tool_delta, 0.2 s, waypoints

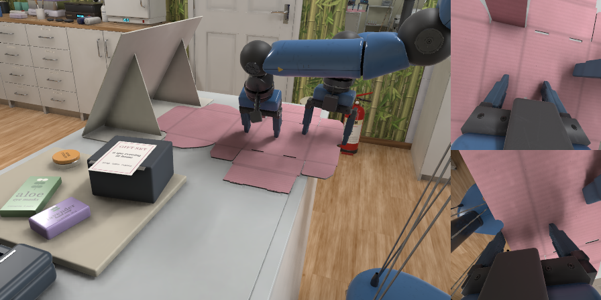R 271 368 857, -6 100 2, -89 -6 45, 94. L 106 362 869, 15 90 40, 94 0 -35, 70. Base. Camera 381, 1 44 90, 100 -3 0

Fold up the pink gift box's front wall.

R503510503500500500500 L494503510500499500501 B500500500
